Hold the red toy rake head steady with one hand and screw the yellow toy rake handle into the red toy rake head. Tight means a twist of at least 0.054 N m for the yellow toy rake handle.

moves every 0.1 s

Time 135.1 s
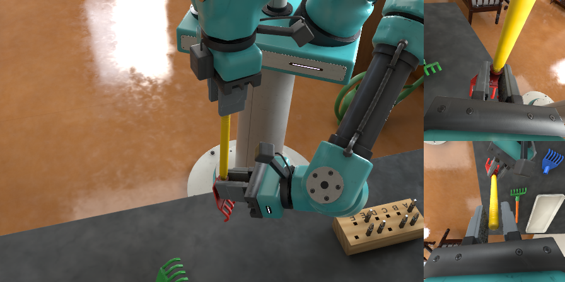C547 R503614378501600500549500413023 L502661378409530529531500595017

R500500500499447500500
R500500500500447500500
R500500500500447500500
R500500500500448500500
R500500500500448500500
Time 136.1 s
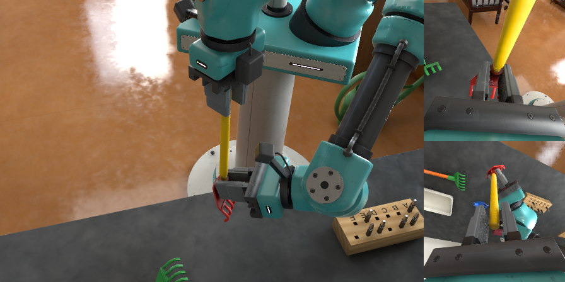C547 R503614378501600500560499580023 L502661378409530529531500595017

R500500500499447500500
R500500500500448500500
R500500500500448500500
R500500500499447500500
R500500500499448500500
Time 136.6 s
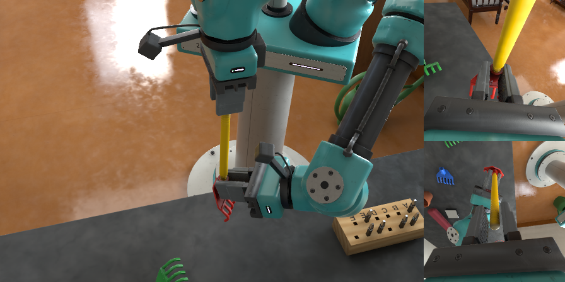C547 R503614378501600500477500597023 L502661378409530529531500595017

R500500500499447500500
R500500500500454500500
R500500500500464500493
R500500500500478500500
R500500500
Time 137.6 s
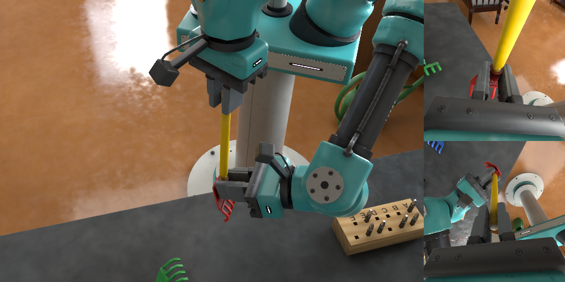C547 R503614378501600500429500571013 L502661378409530529531500595017

R500500500500545500500
R500500500500552500500
R500500500501553500500
R500500500501553500500
R500501500501553500500
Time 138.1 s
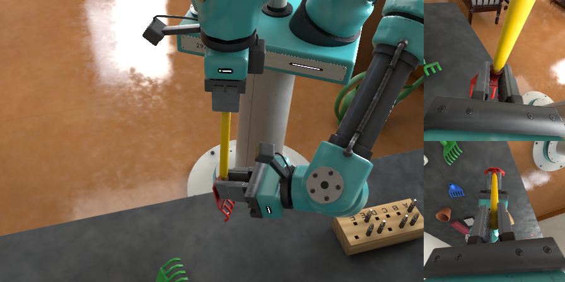C547 R503614378501600500509500600013 L502661378409530529531500595017

R500500500500553500500
R500500500500554500500
R500500500501554499500
R500501500501553499500
R500500500500554500500
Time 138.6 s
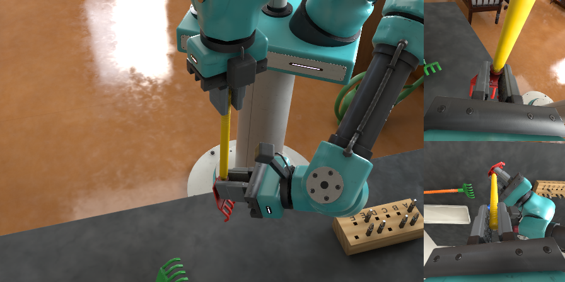C547 R503615378501600500593499538013 L502661378409530530531499595017

R501500500500553500500
R500500500501554499500
R500500500501553499500
R500500500501554500500
R500500500500554500500
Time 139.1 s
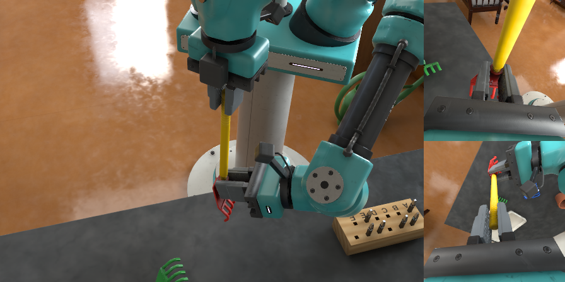C547 R503615378500600500581500442013 L502661378409530530531499595017

R500501500500553500500
R500500500500553499500 L500500500499500500500
R500500500500554499500
R500500500501554500500
R500501500501553500500
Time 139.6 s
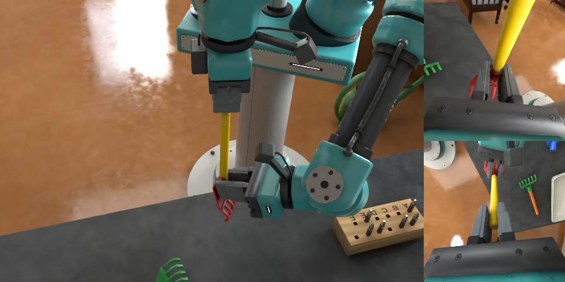C547 R503615378500600501495501400013 L502661378409530529531500595017

R500500500500553500500
R500500500500546500500
R500500500500535500500
R500500500500521499500
hold
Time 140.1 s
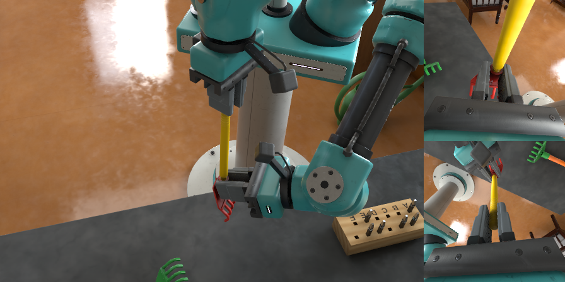C547 R503615378501600500436501423013 L502661378409530529531500595017

R500500500500501500500
hold
R500500500500500500510
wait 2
R500500500500490500500
R500500500500476500500
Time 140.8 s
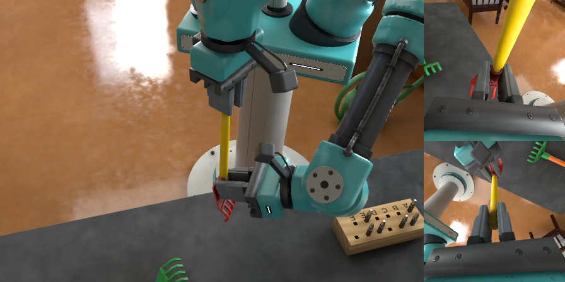C547 R503615378501600500437500422013 L502661378409530529531500595017

R500500500500462500500
R500500500500453500500
R500500500500449500500
R500500500499447500500
R500500500499447500500
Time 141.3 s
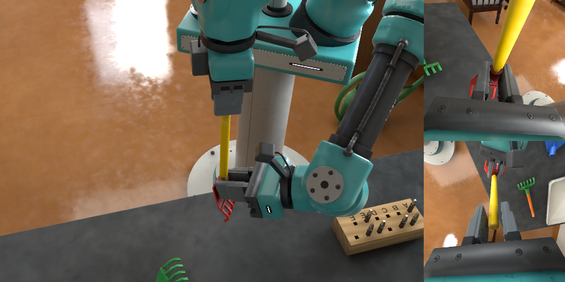C547 R503615378501600500521500402023 L502661378409530529531500595017

R500500500500447500500
R500500500500447500500
R500500500500448500500
R500500500500448500500
R500501500500447500500
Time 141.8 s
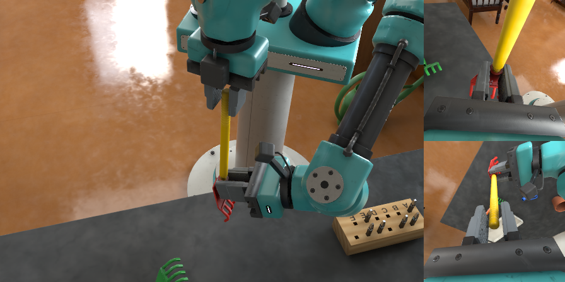C547 R503615378501600500593500464023 L502661378409530529531500595017

R500500500499447500500
R500500500499448500500
R500500500500448500500
R500500500500448500500
R500500500499447500500
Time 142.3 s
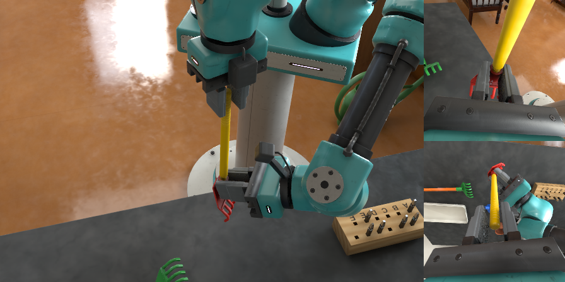C547 R503615378501600500581499559023 L502661378409530529531500595017

R500500500499448500500
R500500500500447500500
R500500500500447500500
R500500500499447500500
R500500500499447500500
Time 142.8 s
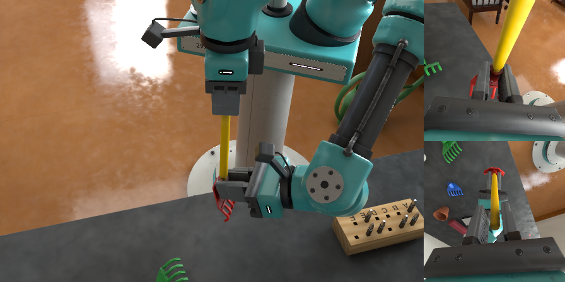C547 R503615378501600500495500600023 L502661378409530529531500595017

R500500500500448500500
R500500500500447500500
R500500500499448500500
R500500500499448500500
R501500500499447500500
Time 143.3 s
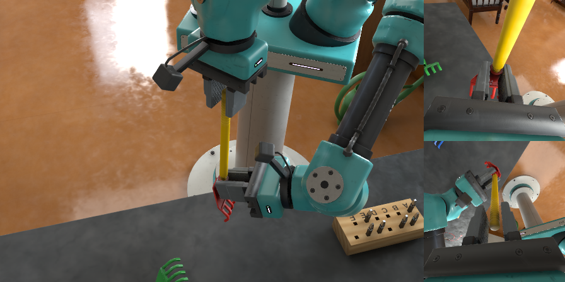C547 R503615378501600500415501552023 L502661378409530529531500595017

R500500500500451500500
R500500500500459500500
R500500500500471500493
hold
hold
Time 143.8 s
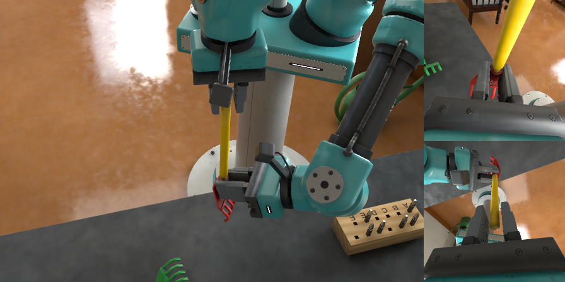C547 R503615378501600501400501491023 L502661378409530529531500595017

hold
R500500500500510500500
R500500500500527500500
R500500500500540500493
R500501500500548500500
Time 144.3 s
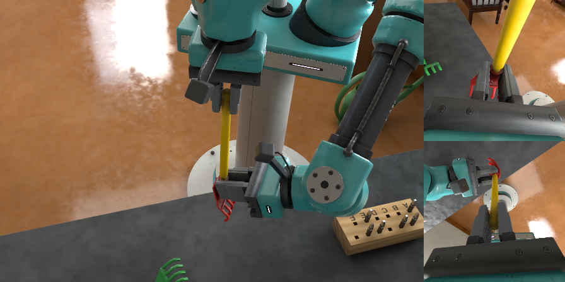C547 R503615378501600500403501526014 L502661378409530529531500595017

R500501500501552500495
R500501500501553500500
R500501500500552500495
R500500500500552500500
R500500500501552500500
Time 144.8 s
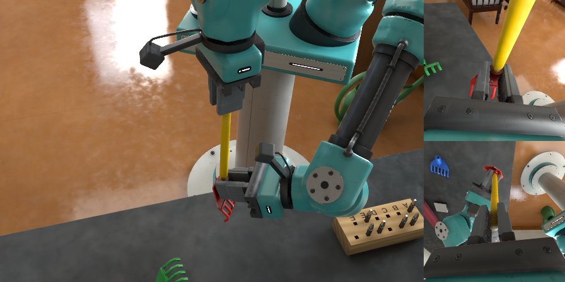C547 R503615378501600500468500595013 L502661378409530529531500595017

R500501500501553500500
R500501500501552500500
R500501500501553500500
R500500500501553500500
R500500500500553500500
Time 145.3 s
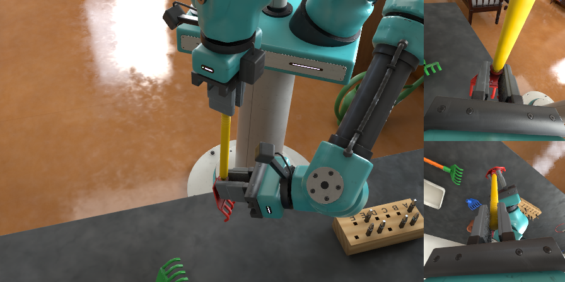C547 R503615378501600500554499584013 L502661378409530529531500595017

R500501500500552500500
R500501500501553500500
R500501500501553499500
R500500500500553499500
R500500500500552500500
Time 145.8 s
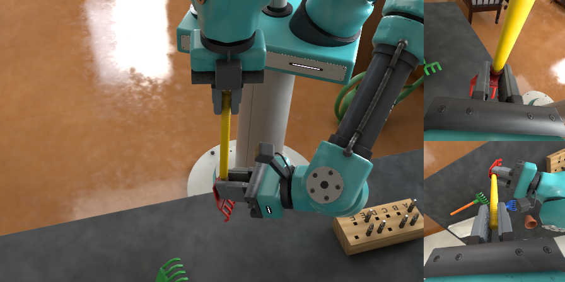C547 R503615378501600500600499502013 L503661378409530529531500595017

R501500500501552500500
R500501500501553499500
R500501500500553499500
R500500500500553500500
R500500500501553500500
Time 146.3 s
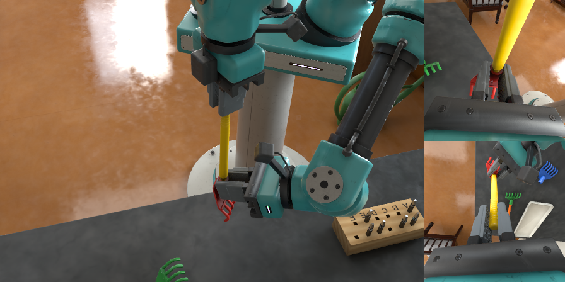C547 R503615378500600500548500412013 L502661378409530529531500595017

R500501500501552499500
R500501500500551500500
R500500500500547500500
R500500500500536500500
R500500500500518500500
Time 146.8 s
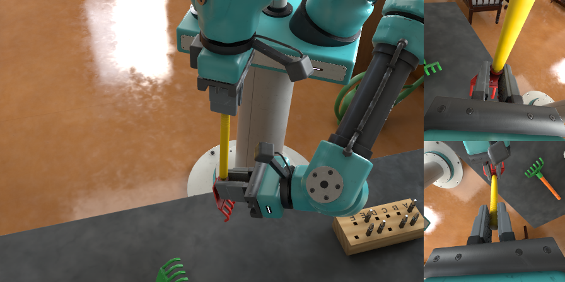C547 R503615378501600500464500407013 L502661378409531529531500595017

hold
hold
R500501500500500500510
R500500500500498500500
R500500500500489500500
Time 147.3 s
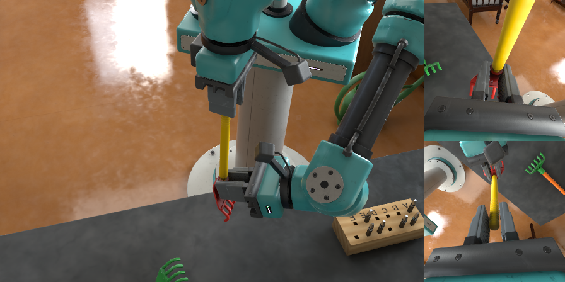C547 R503616378500600500460500408019 L502661378409530529531500595017

R500500500500477500500
R500500500500463500500
R500500500500452500500
R500500500500448500500
R500500500500447500500
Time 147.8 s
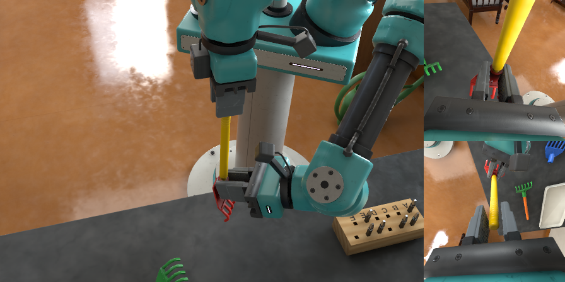C547 R503615378500600500531500405023 L502661378409530529531500595017

R500500500500447500500
R500500500499446500500
R500500500499446500500
R500500500500447500500
R500500499500447500500
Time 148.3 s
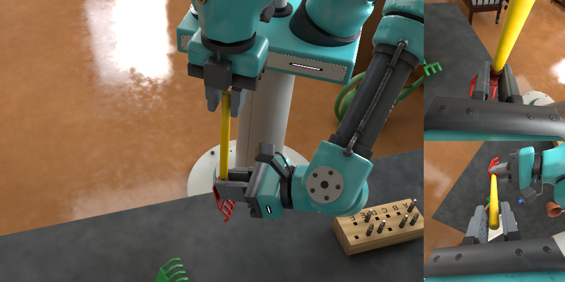C547 R503615378501600500597499474023 L502661378409530529531500595017

R500500500500446500500
R500500500500446500500
R500500500499446500500
R500500500499446500500
R500500500500446500500
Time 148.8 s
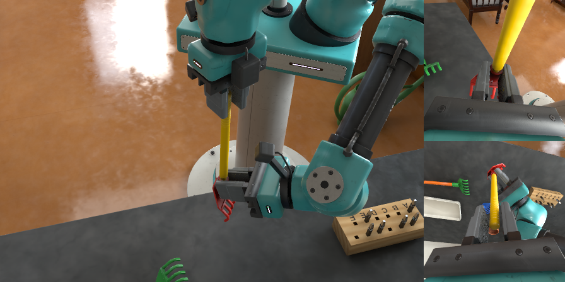C547 R503615378501600500580499560023 L502661378409530529531500595017

R500500500500446500500
R500500500499446500500
R500500500499447500500
R500500500500447500500
R500500500500446500500
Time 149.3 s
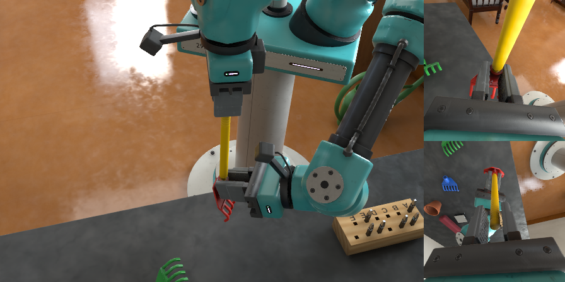C547 R503615378501600500482500598023 L502661378409530529531500595017

R500500500499446500500
R500500500499447500500
R500500500499446500500
R500500500500447500500
R500500500500449500500
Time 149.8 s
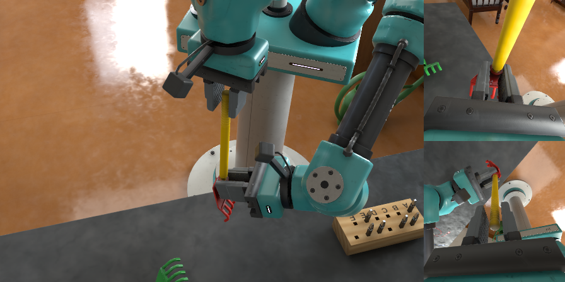C547 R503615378501600500407501537023 L502661378409530529531500595017

R500500500499458500500
R500500500499469500493
R500500500500483500500
R500500500500496500493
R500500500500501500494
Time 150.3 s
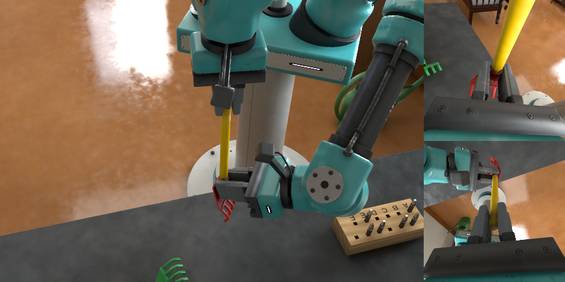C547 R503615378501600500400501490014 L502661378409530529531500595017

R500500500500504500495
R500500500500518500500
R500500500500534500495
R500500500501545500500
R500500500501550500500
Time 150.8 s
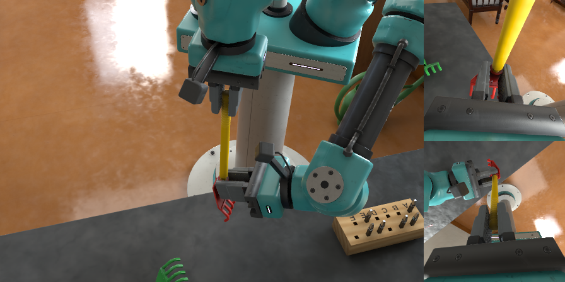C547 R503615378501600500406500534013 L502661378409530529531500595017

R500500500501552500500
R500500500500552500500
R500500500500553500500
R500500500500554499500
R500500500501553499500
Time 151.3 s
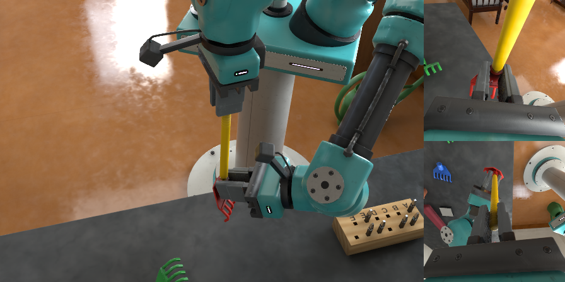C547 R503616378501600500477500597013 L503661378409530529531500595017

R500500500501552500500
R501500500501552500500
R500500500500553500500
R500501500500552500500
R500500500501552499500
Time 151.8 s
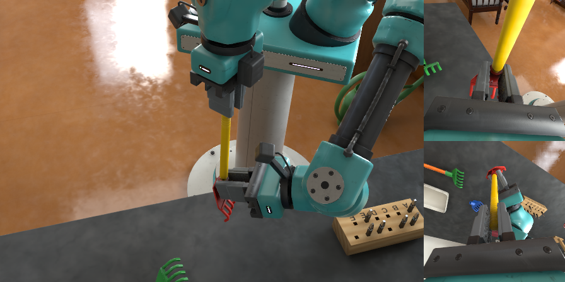C547 R503616378501600500561500579013 L503661378409530529531500595017

R500500500501553499500
R500500500501552500500
R500500500501553500500
R500500500500553500500
R500500500500553500500
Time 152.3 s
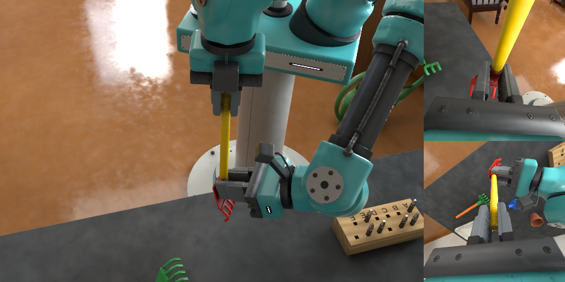C547 R503616378501600500600500492013 L502661378409530529531500595017

R500500500501552499500
R500500500501553499500
R500500500500553500500
R500500500500553500500
R500500500500553500500
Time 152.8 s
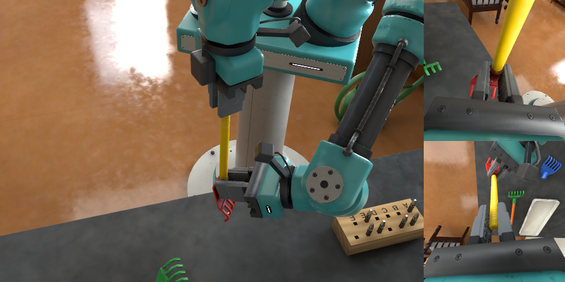C547 R503616378500600500540500408013 L502661378409531529531500595017

R500500500501553499500
R500500500501549499500 L500500500500500501500
R500500500500543500500
R500500500500527500500
R500500500
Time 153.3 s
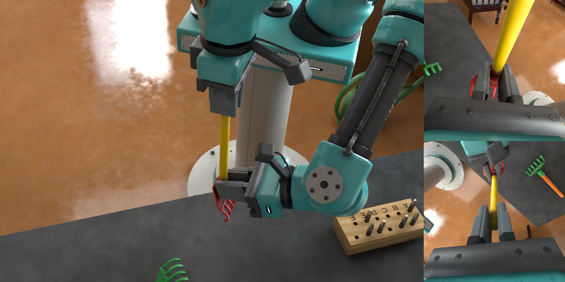C547 R503616378501600500465500407013 L502661378409530529531500595017

hold
R500500500500500500500
hold
R500500500500500500510
hold
R500500500500499500500
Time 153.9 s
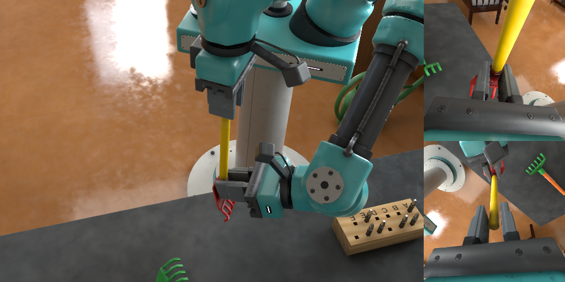C547 R503616378501600500461500408023 L502661378409530529531500595017

R500500500500484500500
R500500500500467500500
R500500500500455500500
R500500500499449500500
R500500500499447500500
